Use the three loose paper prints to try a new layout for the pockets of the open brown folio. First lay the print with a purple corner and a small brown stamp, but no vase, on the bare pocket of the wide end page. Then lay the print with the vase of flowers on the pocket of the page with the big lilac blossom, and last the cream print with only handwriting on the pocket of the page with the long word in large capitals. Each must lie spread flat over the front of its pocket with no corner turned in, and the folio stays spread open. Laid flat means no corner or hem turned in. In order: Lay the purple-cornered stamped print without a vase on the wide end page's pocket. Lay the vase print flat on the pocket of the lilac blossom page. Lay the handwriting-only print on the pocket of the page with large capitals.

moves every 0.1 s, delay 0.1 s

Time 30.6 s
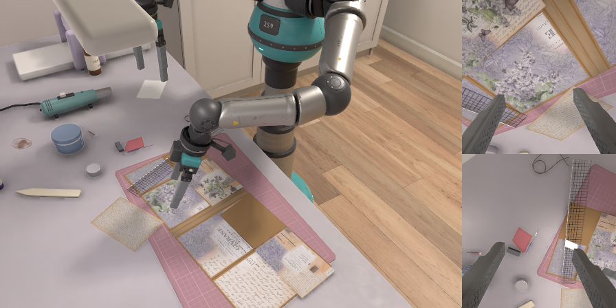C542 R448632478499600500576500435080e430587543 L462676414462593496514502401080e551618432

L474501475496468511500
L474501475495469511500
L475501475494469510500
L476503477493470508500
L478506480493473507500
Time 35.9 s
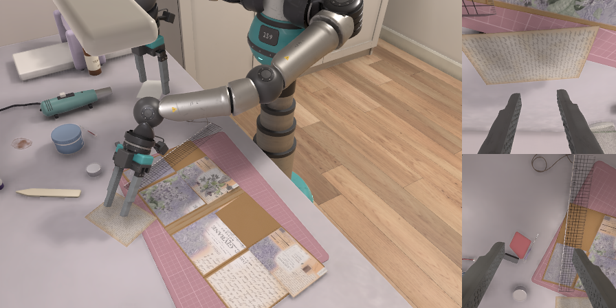C542 R448643478499600500576500435080e430596543 L431678402465577447582498443042e517625452

hold
hold
hold
L500501501
hold
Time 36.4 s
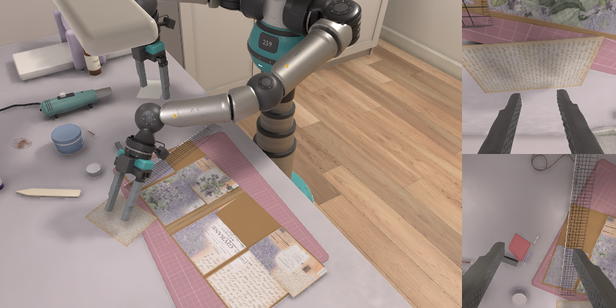C542 R448646478499600500576500435080e430600543 L431681402465577446582498443042e518628451

L502500499501500500519
L507501495502501500500
L511501492502502500538
L512501491502502501500
L510500493502501501500
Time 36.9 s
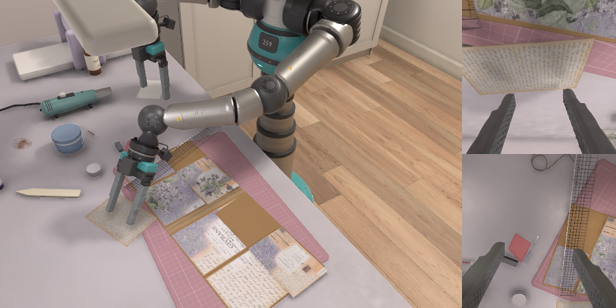C542 R448646478499600500576500435080e430600543 L434681400464578449582500442060e521629448

hold
L501500500
hold
hold
L501503499500500499500
